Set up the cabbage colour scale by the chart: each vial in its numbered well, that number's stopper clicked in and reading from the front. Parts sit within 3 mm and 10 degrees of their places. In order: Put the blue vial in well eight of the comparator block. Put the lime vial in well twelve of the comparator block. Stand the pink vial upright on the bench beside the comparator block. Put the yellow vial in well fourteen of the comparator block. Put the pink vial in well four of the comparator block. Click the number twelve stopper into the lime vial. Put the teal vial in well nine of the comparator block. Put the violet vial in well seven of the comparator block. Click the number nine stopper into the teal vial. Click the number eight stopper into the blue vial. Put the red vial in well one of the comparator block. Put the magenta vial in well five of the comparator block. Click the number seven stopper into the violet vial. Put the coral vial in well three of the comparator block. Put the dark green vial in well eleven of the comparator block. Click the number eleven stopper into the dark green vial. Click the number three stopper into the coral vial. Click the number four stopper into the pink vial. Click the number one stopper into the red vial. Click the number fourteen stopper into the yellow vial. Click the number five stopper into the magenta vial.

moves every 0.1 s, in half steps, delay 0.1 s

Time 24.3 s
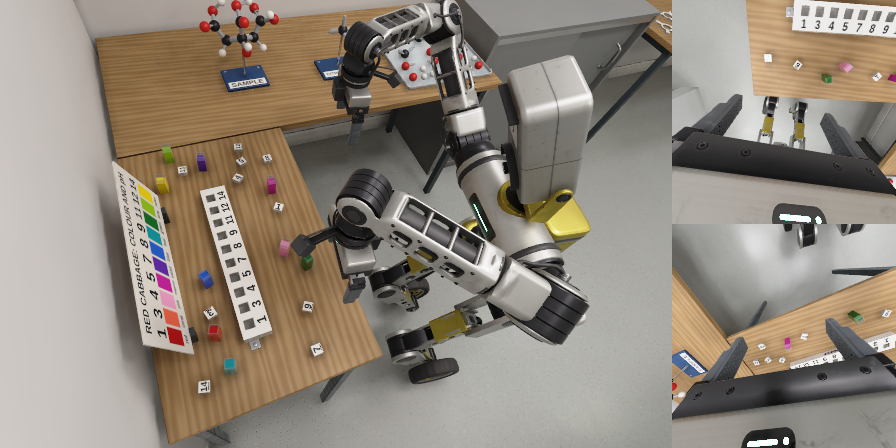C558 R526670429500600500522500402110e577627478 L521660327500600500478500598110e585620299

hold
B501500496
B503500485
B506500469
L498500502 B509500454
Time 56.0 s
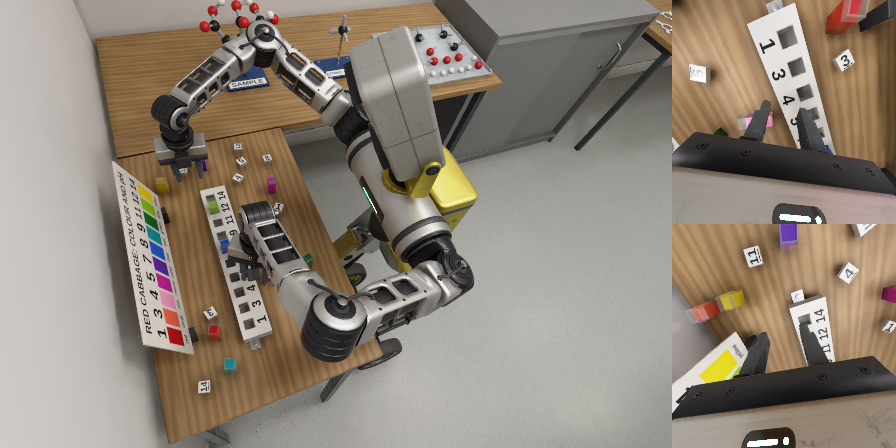C558 R430713412501600500596499529043e472651470 L480723347491597477407499536038e515645300

L537516524475594519500
L535516526478592523500
L533514526484586525500
L530514527490578524500
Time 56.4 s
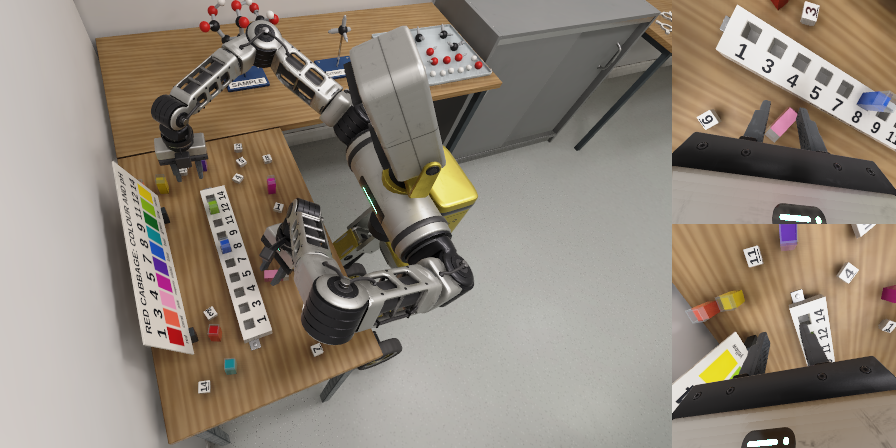C558 R430713412501600500596499530043e472651470 L488727352459589477451500587038e516641303

L522510520493558518500
L515506513496536511500
L507504507499518506500
L502502502
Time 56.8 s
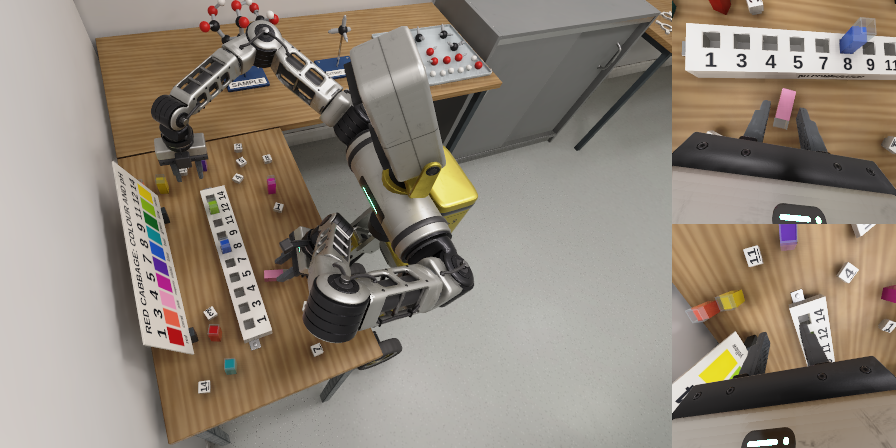C558 R430713412501600500596499530043e472651470 L492729356443582492487500599038e516641302

hold
hold
hold
L498524500
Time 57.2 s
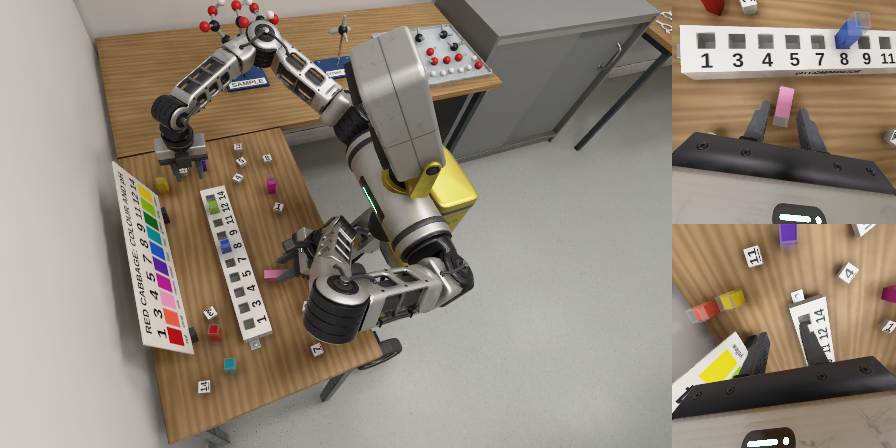C558 R430713412501600500596499530043e472651470 L492729356443582493488500599038e516642302

L498544500
L500542500
L500524500500500500480
L500512500
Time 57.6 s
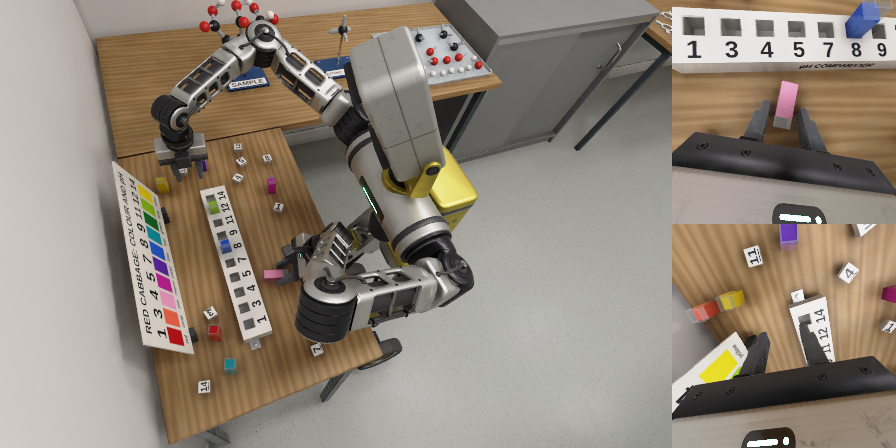C558 R430713412501600500596500529043e472651470 L492736356443582493488500599021e512647304

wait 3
L500498500
L500488498501498494500
L499464496501496484500
L499448496503494475500
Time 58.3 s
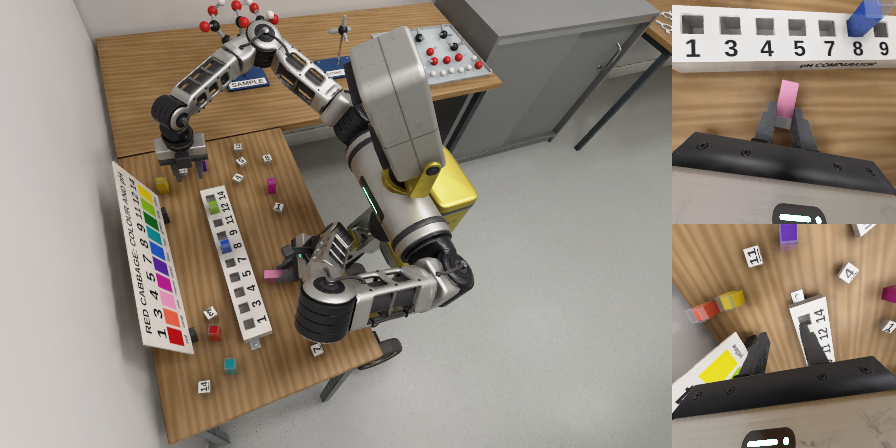C558 R430713412501600500596499529043e472651470 L492735356446584493487500599022e515644302

L500460498507490464500
L500484498508488456500
L500500500510488453500
L502502500511490453500
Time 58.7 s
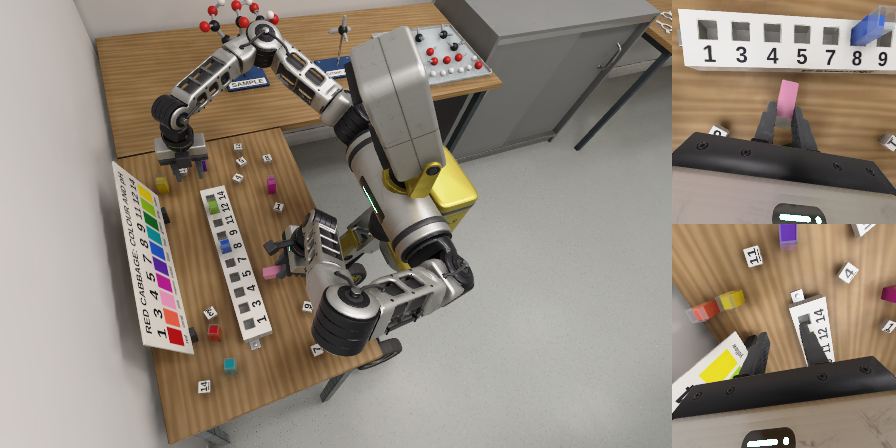C558 R430713412501600500596499529043e472651470 L492728356471595494480500598022e519642296

L502502500511490453500
L502502500512488455500
L500502500514488455500
L500500500514488455500e487540494
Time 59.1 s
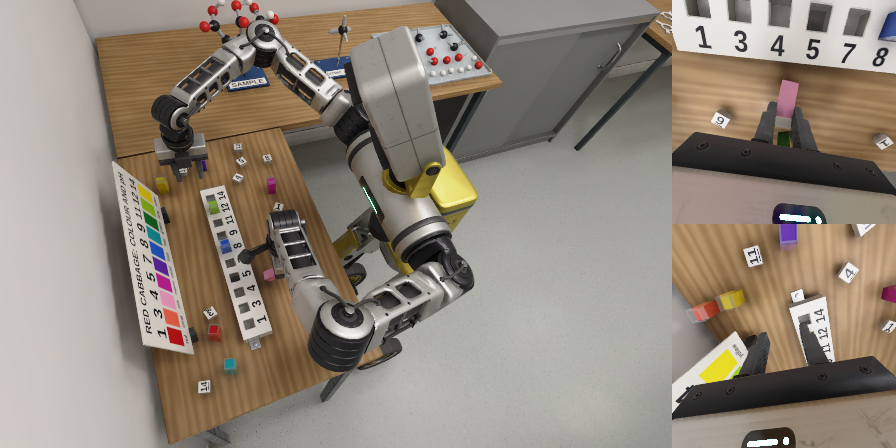C558 R430713412501600500596500529043e472651470 L492728356504600502471500596022e517650293

L500498500516488454500
L500496502516488456500
L500496502516488456500
L498496502518490456500
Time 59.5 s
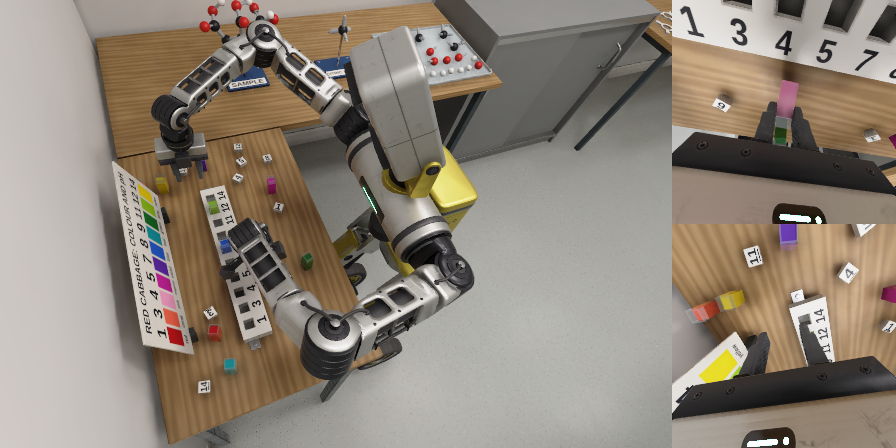C558 R430713412501600500596500530043e472651470 L492727356539590517462500592022e514660293

L498494502518490456500
L498494502518488458500
L496492503519488460500e488544512
L494494501520490464500e488542514
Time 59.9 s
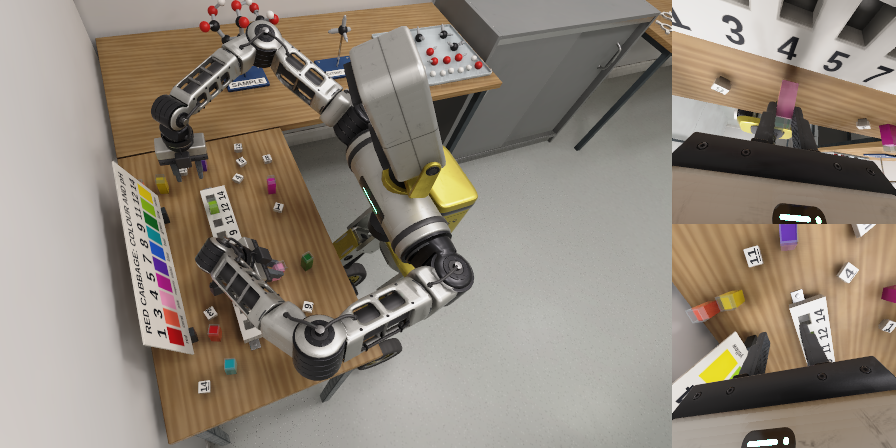C558 R430713412501600500596500529043e472651470 L491726356561573531455500589022e511670295

L496500501515492473500
L498508500509496482500
L500514500504498491500
L500518500
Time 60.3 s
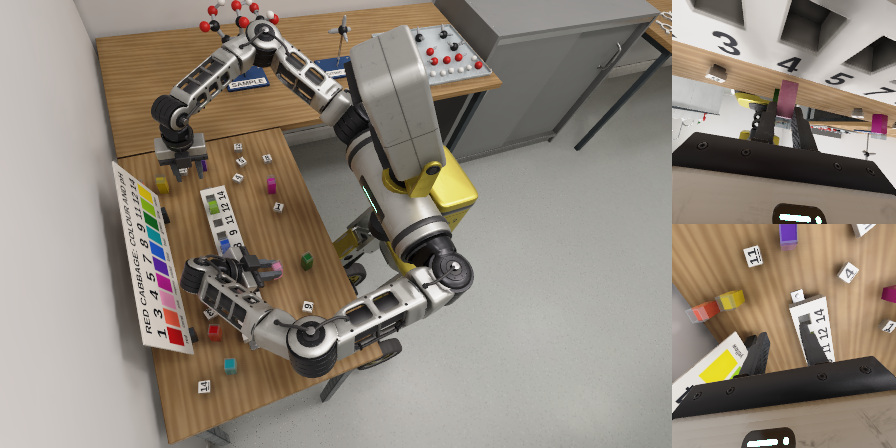C558 R430713412501600500596499529043e472650470 L490727356571557540451500587022e510677297

L500516500
L500512500
hold
L500502500500500500516
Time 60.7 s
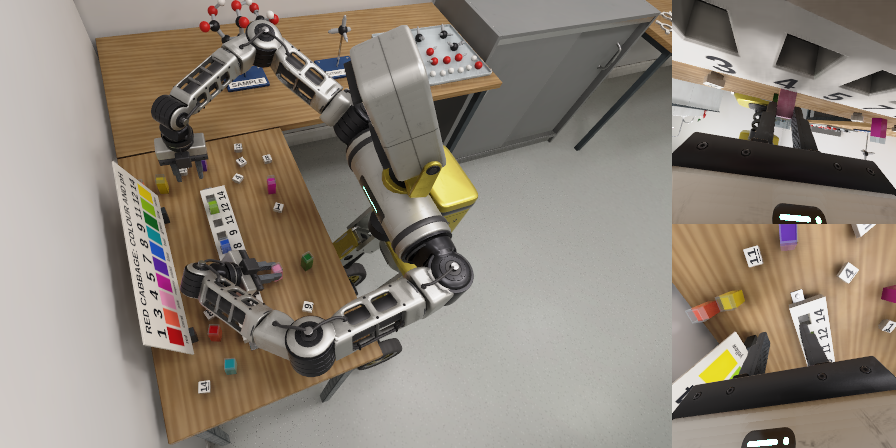C558 R430713412501600500596499529043e472650470 L490729356571557541451500587022e510678297

hold
L500500500
L500494500
L500486500
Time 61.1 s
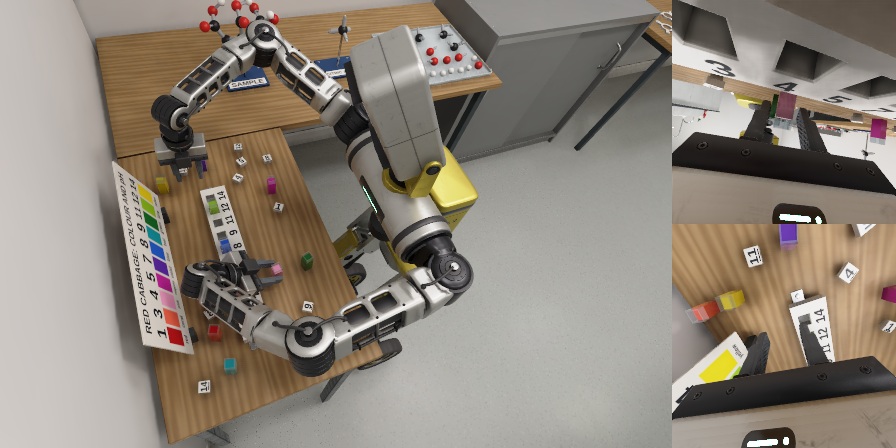C558 R430713412501600500596499529043e472650470 L490729356571557541451500587038e510678297

L500474500
L500462500
Re500500498 L500454500e501470496
L500454500
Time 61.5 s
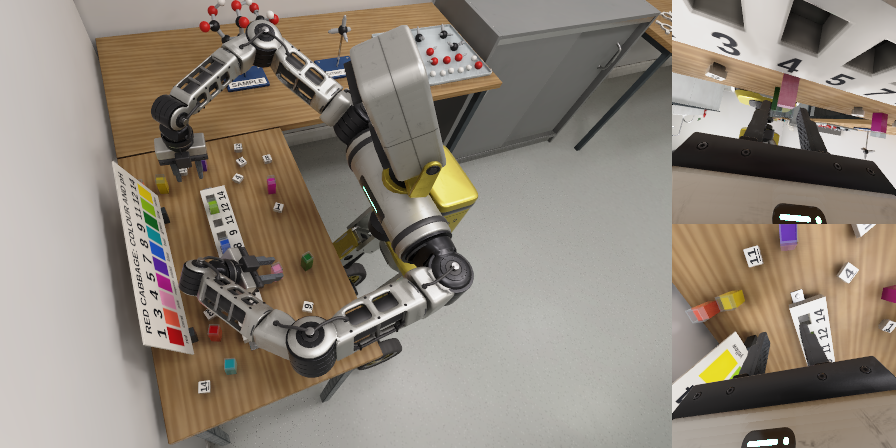C558 R430713412501600500596499529043e472650470 L490723356571557541451500587038e510674296

L500470500
hold
hold
hold
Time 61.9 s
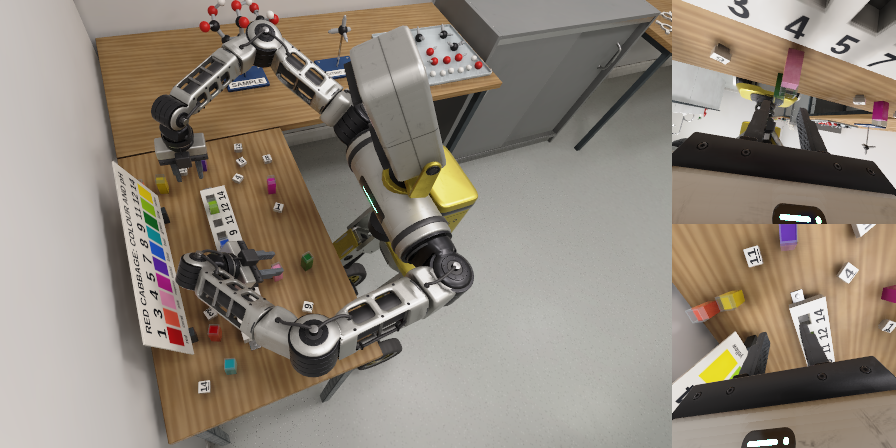C558 R430713412501600500596499530043e472650470 L490718356571557541451500587038e511672296

R488496502500502500500
R473492507500504502500
R450492514500508502500
R430496519500510500500
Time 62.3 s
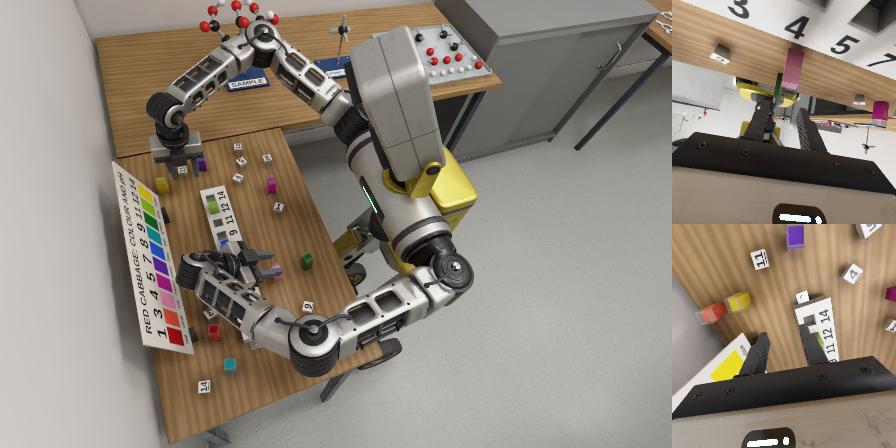C558 R424712414500600500596500526043e471650468 L490718356571557541451500587038e511672296

R421500521500512500500
R423504521500512502500
R440516515500508502500
R461532509500504500500
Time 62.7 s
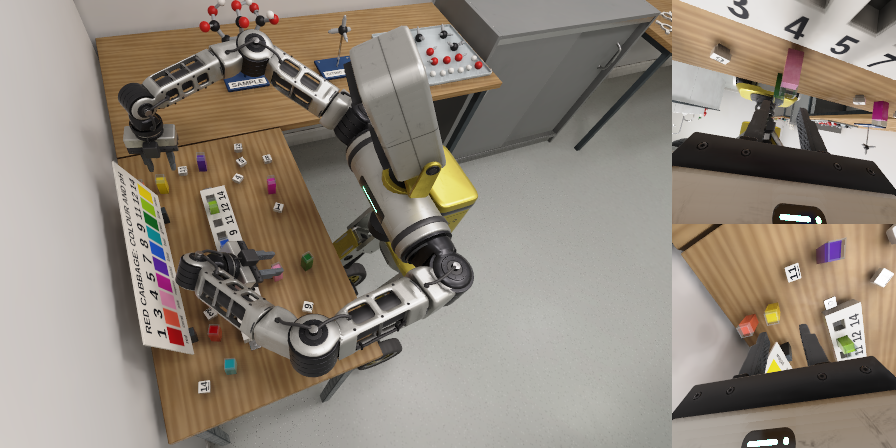C558 R409713418500600500598500519043e467653461 L490718356571557541451500587038e511672296

R483540505
R494536501500502502500
R500520500
R500508500
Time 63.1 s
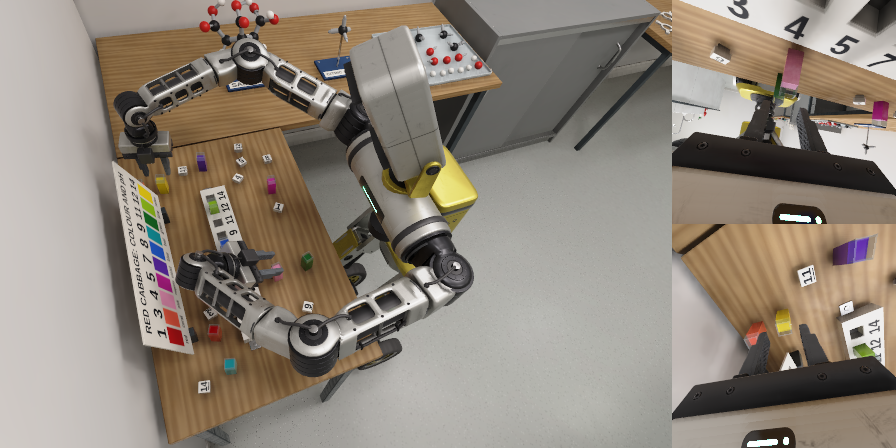C558 R407720418500600500598500518043e465656460 L490718356571557541451500587038e511672296

hold
hold
R500528500 L500502502497490505500
R500552498 L499502504492476512505
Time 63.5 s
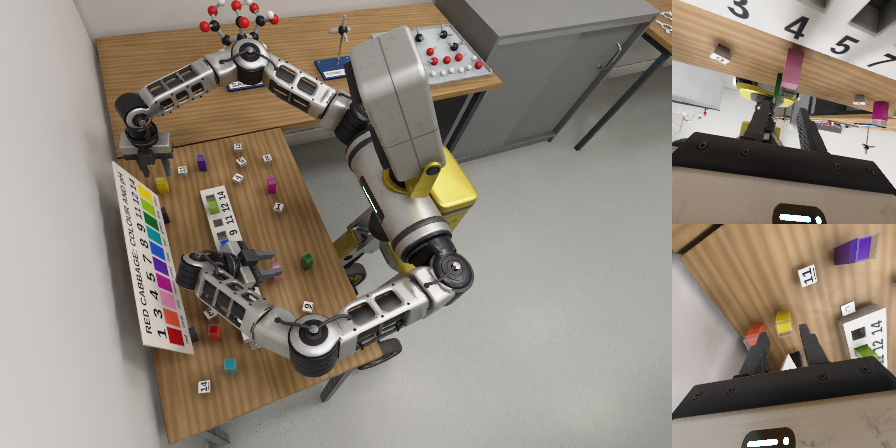C558 R407722418500600500598500518043e465657460 L490718357570558542449500586038e511671295

R500550500 L495504507482456522500
R500528500500498500475 L493504507475440527500
R500512500 L493504505467428529500e561426444
R500506500500500500500 L493506503462422527500
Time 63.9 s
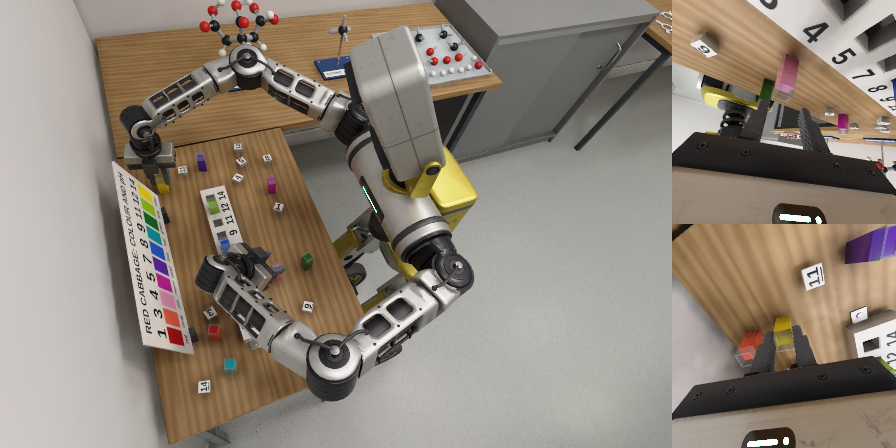C558 R407729418500600500598500519022e464660459 L489719358538577551419501559043e521661283

L492504501457422522500
R500504500 L496502499454422515500
R500498500 L498502498452422507500e515378568
R500484500 L501502496453422501500
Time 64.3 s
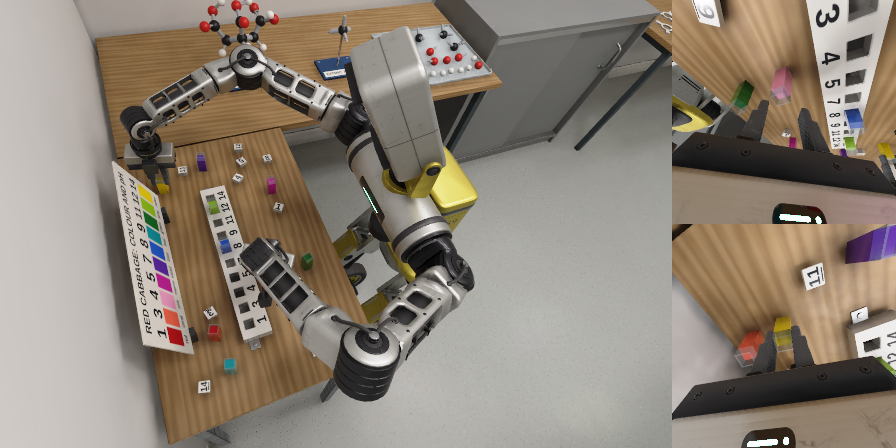C558 R407729418500600500598500518022e464660459 L489720358502594533400500505043e528638288

R500450500 L505502493454424494500
R502420500 L507500493459428489500
R504420499 L507498495470446489500
R510440498500498500500e511466502 L506498497480466494500
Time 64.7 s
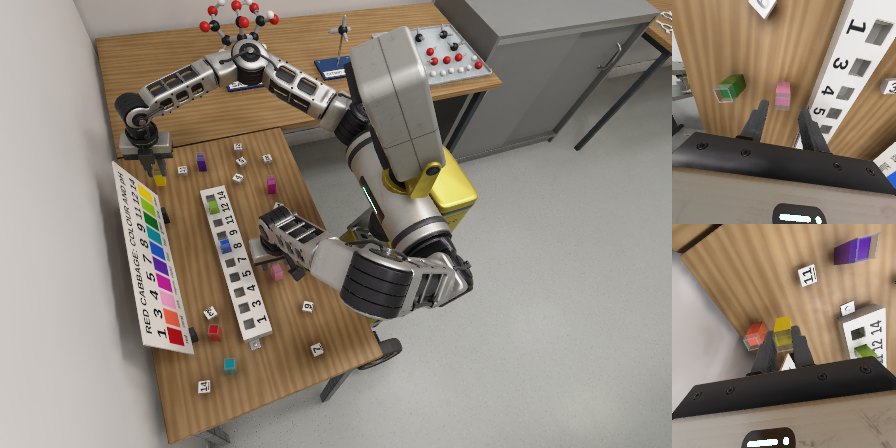C558 R407715418500600500598500518022e466655460 L490720356499600502411500455043e528623309

R533468492500494500500e513474516 L504500497491484496500
R558488485502490500500 L500500500498494498500
R584500480502486500500
R603504476500482498500
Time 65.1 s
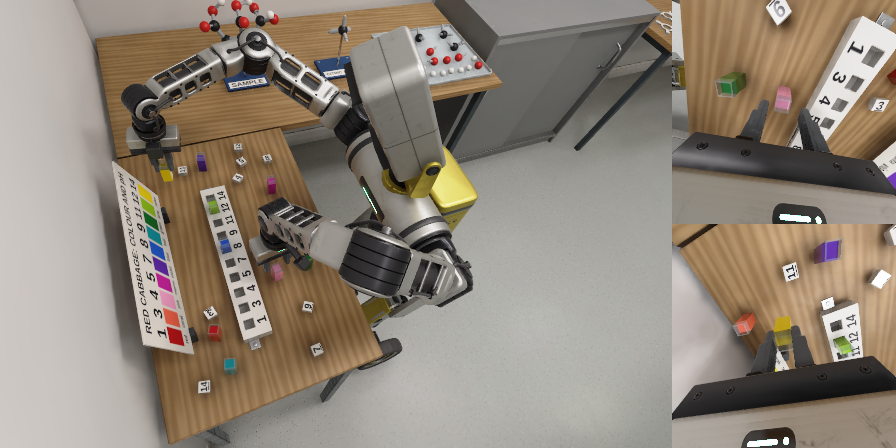C558 R418712415499600501597501525022e470651466 L490720356500600500413500450043e527622312

R607514476500480498500
R598528477500482498500
R572536482500486498500
R547536489500492498500
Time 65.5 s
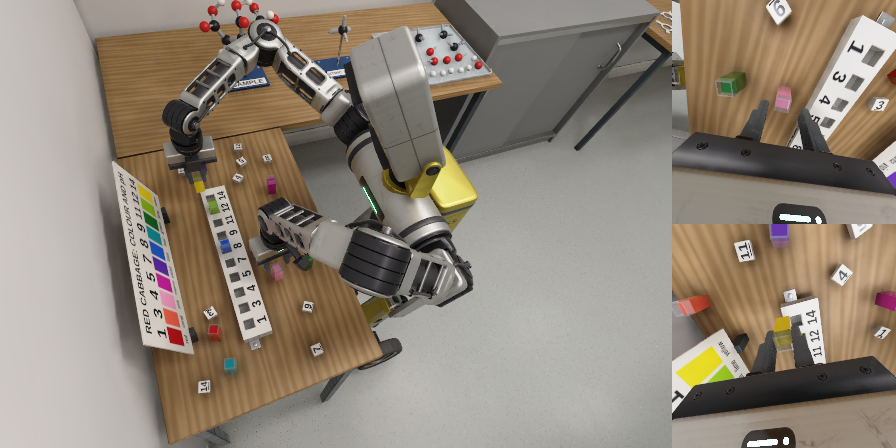C558 R439718410500600500593500538022e473652473 L490720356500600500413500451043e527622312

R521524494
hold
R500500500
hold
L500504500
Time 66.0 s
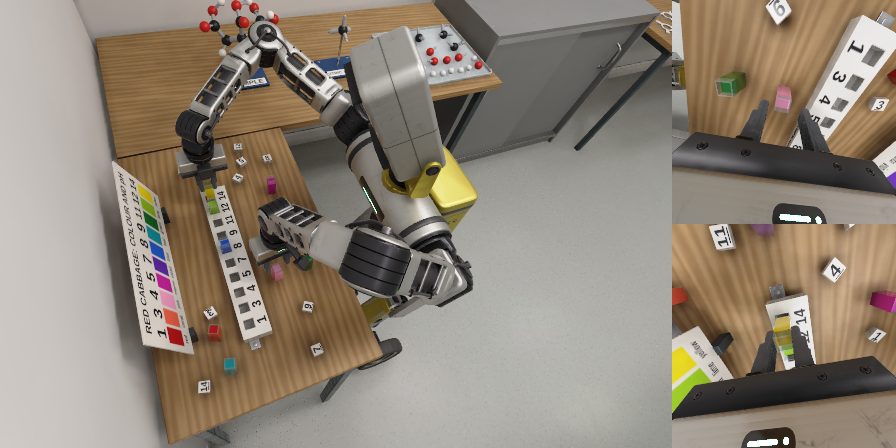C558 R441720410500600500592500538022e473653473 L490720356500600500413500451043e527622312

R498506500 L502528500e488506512
R498516500 L504550501e477514521
R498526500 L502546502e479514518
R498530500 L500528500500500500475
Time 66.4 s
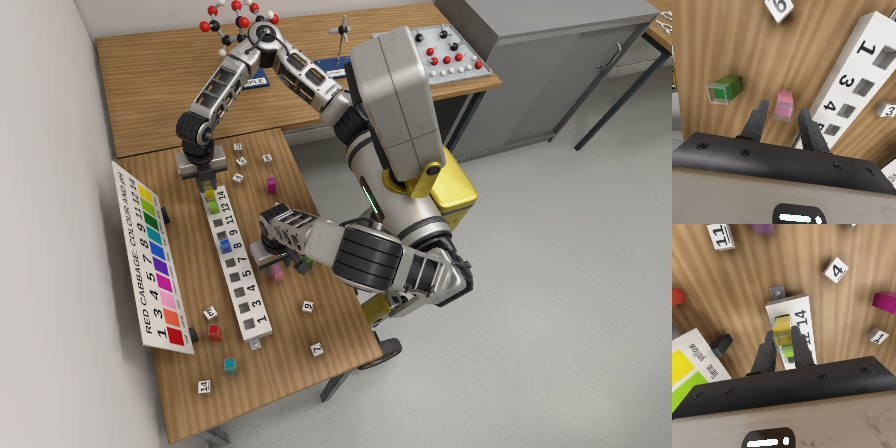C558 R440724410500600500592500538022e473654473 L490728356500600500413500451042e524624315

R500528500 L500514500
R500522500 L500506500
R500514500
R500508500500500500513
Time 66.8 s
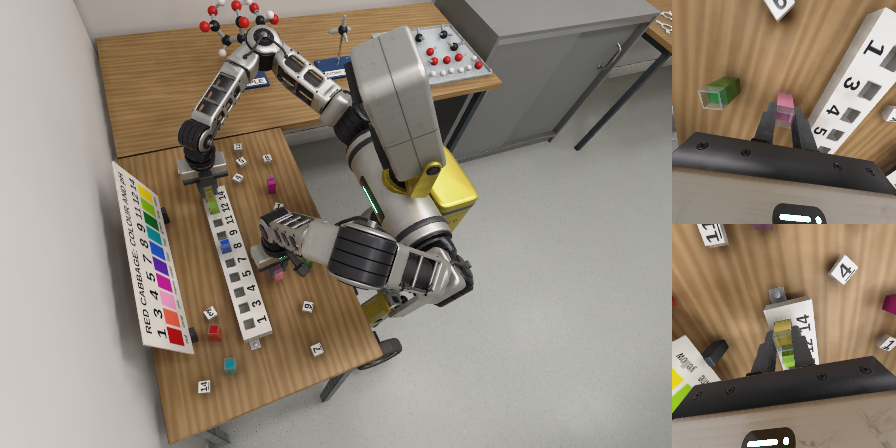C558 R440727410500600500592500538022e472655473 L490729356500600500413500451021e523624316

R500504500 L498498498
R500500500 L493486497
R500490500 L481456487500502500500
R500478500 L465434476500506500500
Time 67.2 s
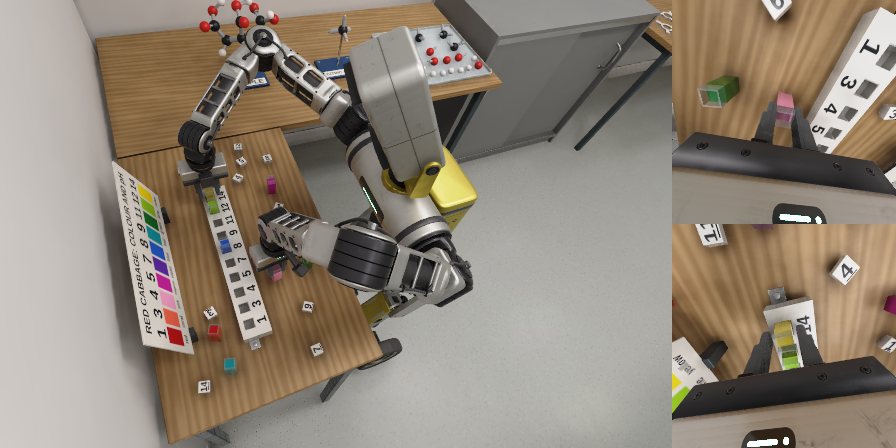C558 R441727410500600500592500538035e472655473 L488723354500600500413500452021e525624313

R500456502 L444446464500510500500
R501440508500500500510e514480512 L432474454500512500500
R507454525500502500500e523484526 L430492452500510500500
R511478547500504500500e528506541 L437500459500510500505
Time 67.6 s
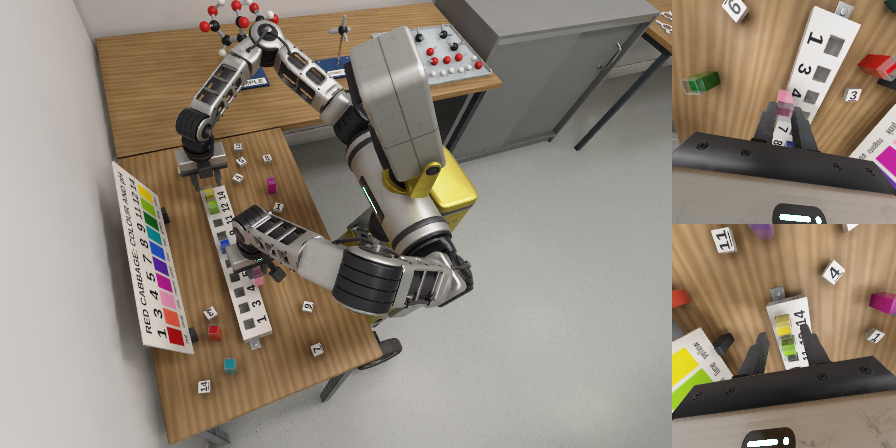C558 R441717412500600500593500538045e475652475 L476718346500600500409500458022e524628306

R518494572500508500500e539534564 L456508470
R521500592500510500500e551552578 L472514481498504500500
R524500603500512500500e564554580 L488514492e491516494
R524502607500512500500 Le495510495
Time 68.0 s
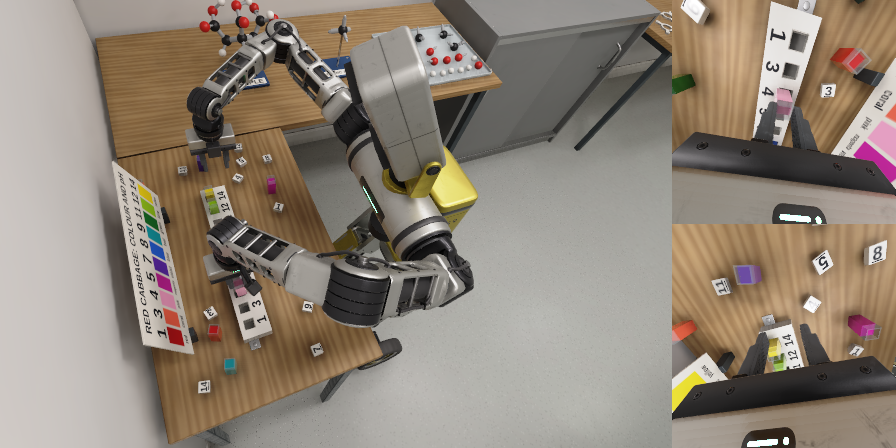C558 R445716431499600500595501531045e486661491 L469718342500600500408500461021e521632304

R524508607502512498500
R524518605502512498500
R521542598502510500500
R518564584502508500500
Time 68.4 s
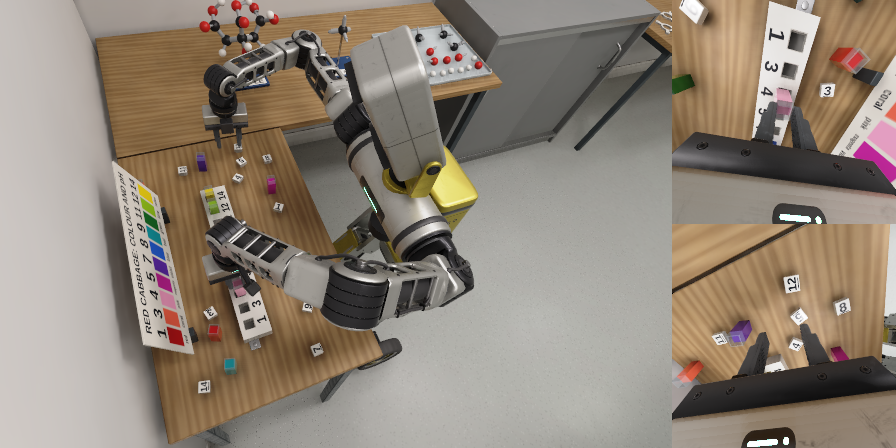C558 R451723455500600500597501522045e502675503 L469718342500600500408500461021e521632304

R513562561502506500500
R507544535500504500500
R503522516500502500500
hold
